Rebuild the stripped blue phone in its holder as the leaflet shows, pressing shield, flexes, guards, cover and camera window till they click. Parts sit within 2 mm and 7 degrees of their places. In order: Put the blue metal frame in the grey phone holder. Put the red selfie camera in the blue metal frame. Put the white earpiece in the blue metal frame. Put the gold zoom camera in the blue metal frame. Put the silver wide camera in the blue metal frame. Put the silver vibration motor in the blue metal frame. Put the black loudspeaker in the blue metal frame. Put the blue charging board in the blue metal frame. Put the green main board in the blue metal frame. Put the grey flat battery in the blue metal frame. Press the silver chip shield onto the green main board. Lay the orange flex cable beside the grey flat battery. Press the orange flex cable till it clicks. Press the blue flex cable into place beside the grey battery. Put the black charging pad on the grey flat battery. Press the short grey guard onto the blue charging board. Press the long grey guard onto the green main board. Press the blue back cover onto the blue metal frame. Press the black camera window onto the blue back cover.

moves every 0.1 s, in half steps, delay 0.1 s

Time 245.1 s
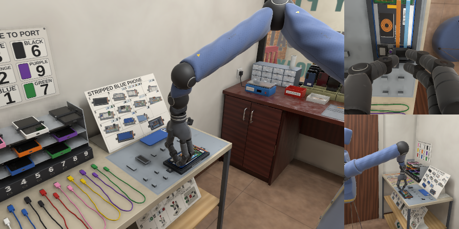C525 R506649455501600500571499430011t500483676i515517678m485515677e598513490

R502508496500502500500
R502508496
R500506498
hold
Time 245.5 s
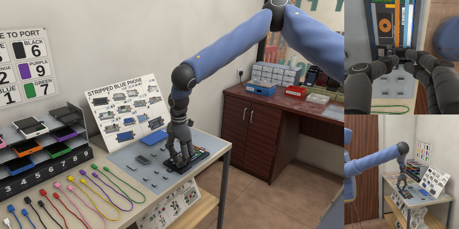C525 R506651455501600500570499429011t500483676i515517678m485515677e597515491

R500500496
hold
hold
R500498498
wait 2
R498502498
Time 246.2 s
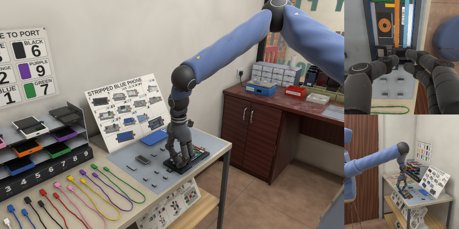C525 R506651455501600500570499429011t500483676i515517678m485515677e597515491

R498504498
R500506498
R500508498
R500510498
R500514498
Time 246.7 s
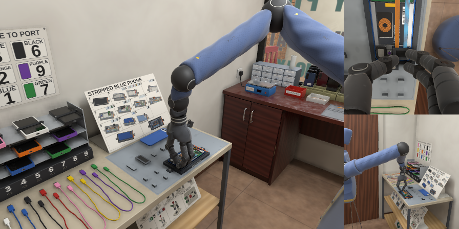C525 R506651455501600500570499429010t500483676i515517678m485515677e597515491

R500514498
R500514498
hold
hold
R502508496i500497500
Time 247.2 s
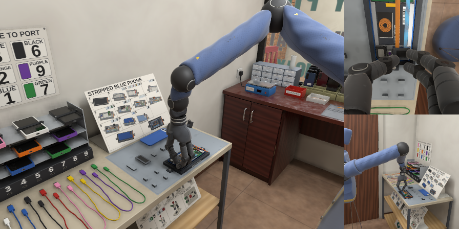C525 R506652455501600500570499429010t500484676i515518678m485515677e596516491

R502502496t500498500i500499500m500502500e504500502
R500498498t500495501i500502501m500505501
R500496498t500495501i500503501m500505501
R500494496t500494502
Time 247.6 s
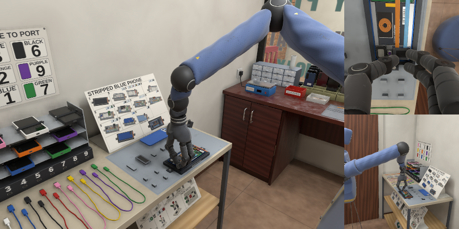C525 R506651455501600500570499429014t500482676i515518678m485518678e597515490

R502492496t500496501i500503500
R500490498t500498500m500501500
R500488498
R500490498t500501500
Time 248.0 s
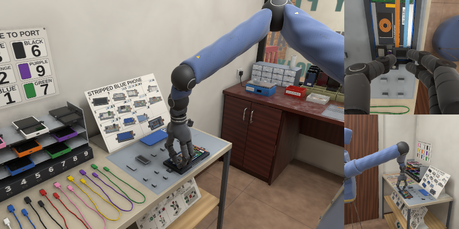C525 R506650455501600500570499429021t500477677i515521678m485520678e597514490

Rt500501500
hold
Ri500499500
Rt500496500i500504500m500505500
R500494496t500487500i500512500m500513500
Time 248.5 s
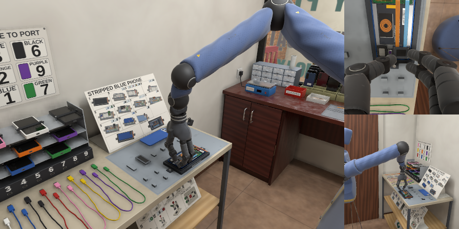C525 R506649455501600500570499429022t500477677i515521678m485521678e598514490

R498492498t500484500i500516500m500516500
R486490501
R468490509
R441494518
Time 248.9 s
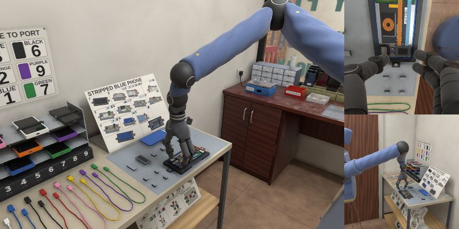C525 R503648456501600500570499429052t500462677i515536678m485536678e596513489

R417496525500498500500e443512476
R403498530502496500500e429514467
R399498534e425518463
R401500532502498502500e427524463
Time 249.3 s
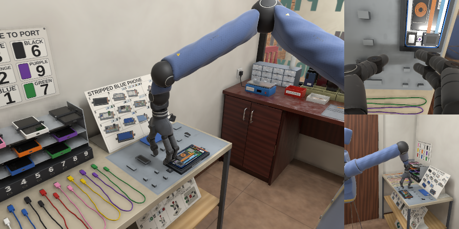C525 R484648462502600499572498430053t500461677i515537678m485537678e582516482

R409500528502498502500e431526463
R435504521502498502500e447524472
R461508512
R484508505
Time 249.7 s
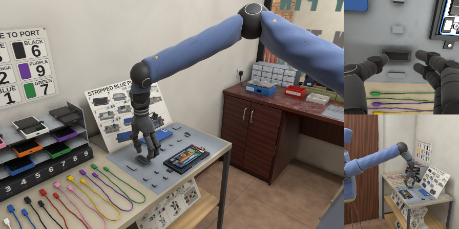C525 R469649468502600499573498431053t500461677i515537678m485537678e571520476

R494504500
R500502496
R500500496
hold
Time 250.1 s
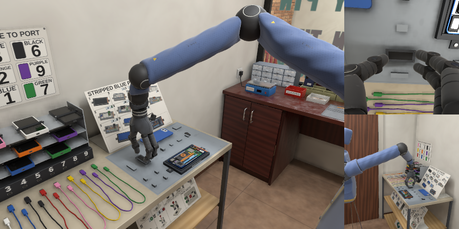C525 R468650468501600500573499431053t500461677i515537678m485537678e570521476

hold
R500504498
R500510498
R500512496
R500510496
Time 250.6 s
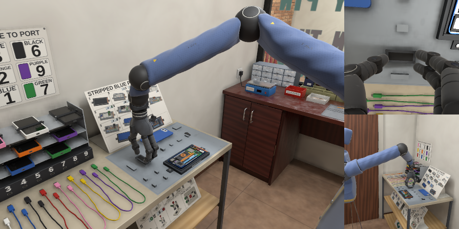C525 R468652468501600500573499431053t500461677i515537678m485537678e570522476

R502506496
R502504498
R500502498
hold
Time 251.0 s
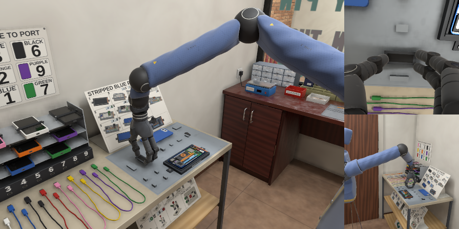C525 R468654468501600500573500431053t500462677i515537678m485537678e570523477

hold
Rt500505500i500495500m500495500
hold
Rt500505500i500495500m500495500
Rt500505500i500495500m500495500
Rt500502500i500499500m500499500
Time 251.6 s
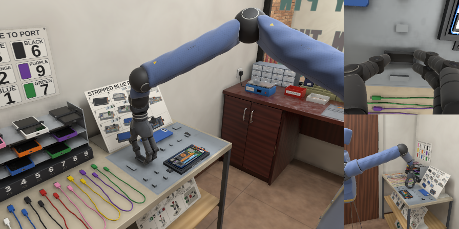C525 R468654468501600500573499431045t500466677i515533678m485533678e570523477

Rt500503499i500497499m500498499
hold
Rt500503499
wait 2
R500494498
R502488498
R512478498
R528472501
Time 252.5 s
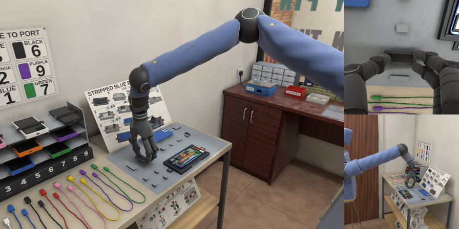C525 R468652468501600500573499431045t500466677i515533678m485534678e571521477

R554474508
R575480515
R589488518e572480539
R595494516e576482539
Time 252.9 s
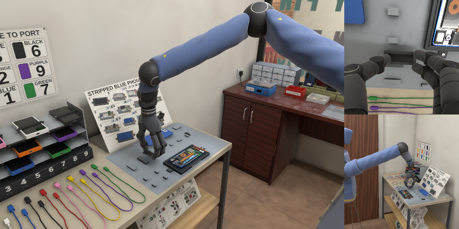C525 R481648471500600500573500431045t500466677i515533678m485534678e584516484

R597496516e580488541
R597498518e580492539
R597500518e583494535
R597498518e583496533
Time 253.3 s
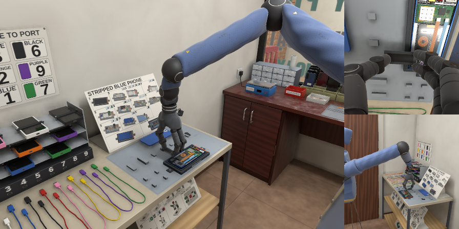C525 R502648475500600500573500431045t500466677i515533678m485534678e603513492

R589498516e577498529
R580502513e569500525
R558504508498500498500e551504518
R536502505e532504511
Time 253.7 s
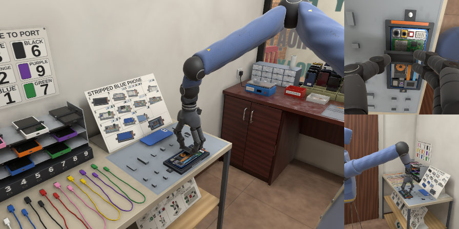C525 R520649479500600500573500431045t500466677i515533678m485534678e618512498

R516500503
hold
hold
R500502496
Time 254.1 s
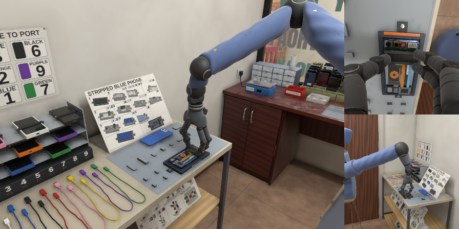C525 R524649480500600499573499431045t500466677i515533678m485534678e620512498

R502506498502500500500
R502506498
R500504496
R500502496
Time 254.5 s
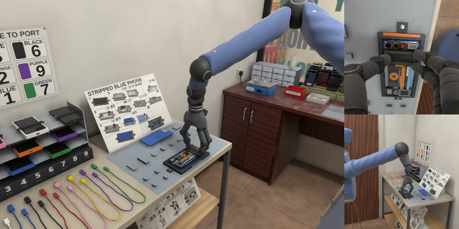C525 R524650480500600500573500431045t500466677i515533678m485534678e619513498

hold
R500502498
R498504498
R498506498
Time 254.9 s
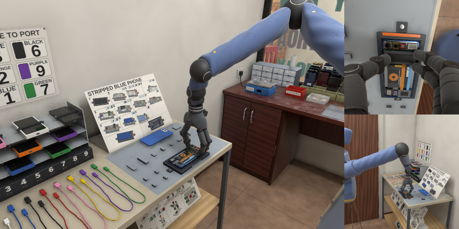C525 R524651480500600500573500431045t500466677i515533678m485534678e619514499

R500508498
R500512498
R500514498
R500514496
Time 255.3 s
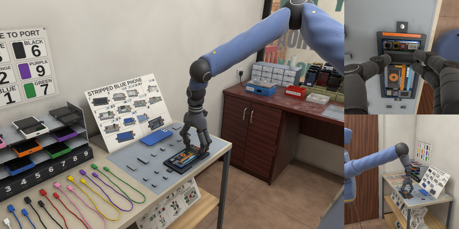C525 R524652480500600500573500431045t500466676i515534678m485534677e619514499

R500516496
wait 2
R500508498i500498500
R500502498t500499500i500500501m500500501
R500498498t500496501i500502501m500502501
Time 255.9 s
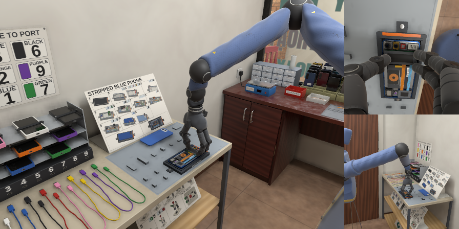C525 R524651480501600500573500431045t500466676i515534677m485534677e619514499

R500496496i500503501m500503501
R500494496t500495500i500503500
R502492496t500495500i500504500m500503500
R502490498t500497500i500502500
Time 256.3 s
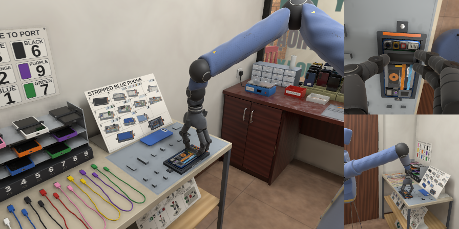C525 R524651480501600500573500431052t500462677i515536678m485536678e619514499

R500488498t500499500m500501500
Rt500501500i500499500
R500494496
hold
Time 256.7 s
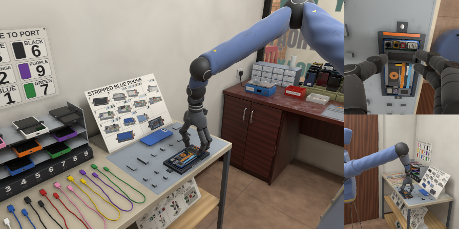C525 R524649480500600500573500431054t500461677i515537678m485538678e620513498

Rm500499500
Rt500497500i500504500m500503500
R500494498
R498492500t500497500
R490490506e492496496
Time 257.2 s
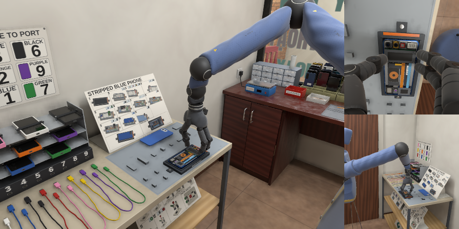C525 R524649480500600500573500431059t500459677i515540678m485540678e620513498

R477490517
R457492534
R440496550
R430498559
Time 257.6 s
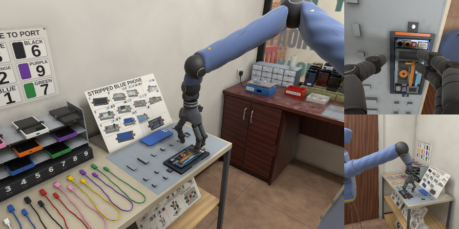C525 R515648487501600500573499431060t500458677i515541678m485540678e614513497

R425498563e446542502
R423498563e442546500
R423498565
R421496563502500500500
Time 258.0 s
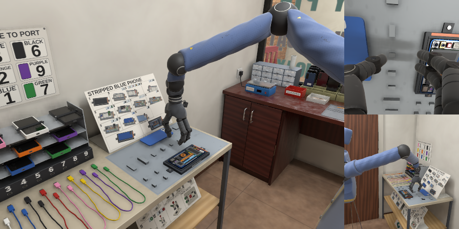C525 R499648501501600499573499431060t500458677i515541678m485540678e601520495

R423496563
R430500559
R438504554
R454508538
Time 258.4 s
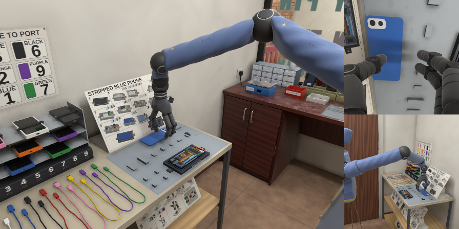C525 R484648514502600499573498431060t500458677i515541678m485540678e586526490

R471510523e466544497
R488510510e484540505
R498506502
R500500496
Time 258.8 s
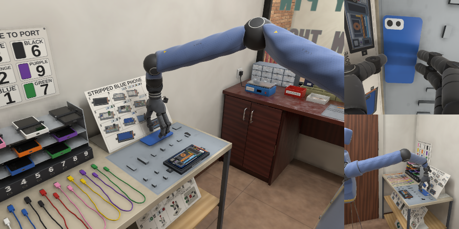C525 R480651517501600499573499431060t500458677i515541678m485540678e582531489

hold
R500498496500500500500
hold
R500500498
R500502498
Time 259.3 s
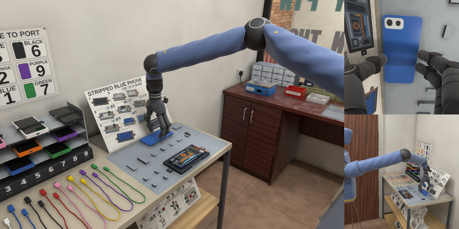C525 R480651517501600499573499431060t500458677i515541678m485540678e582532490

R502506496502500500500
R502508496
R500508496
R500504496
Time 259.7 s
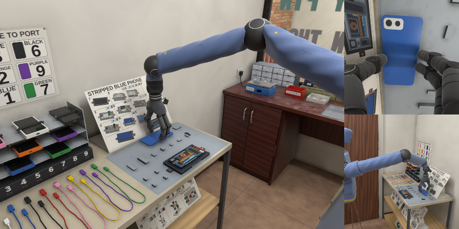C525 R480653517501600500573499431060t500458677i515541678m485540678e582533490

R500502496
hold
hold
R500498498
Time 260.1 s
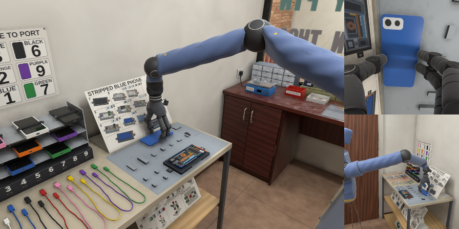C525 R480654517501600500573499431060t500458677i515541678m485540678e582533490

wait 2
Rt500504500i500496500m500496500
Rt500505500i500495500m500495500
Ri500495500m500495500
Rt500502500i500499500m500498500
Rt500504499i500497499m500497499
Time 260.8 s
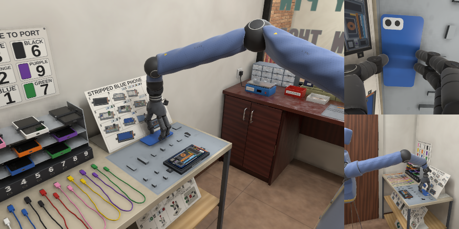C525 R480654517501600500573499431054t500461676i515538678m485538678e582533490

Rt500507499i500494499m500494499
Rt500508498
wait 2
R500494496
R502486496
R509476486
R517472473
R534474453
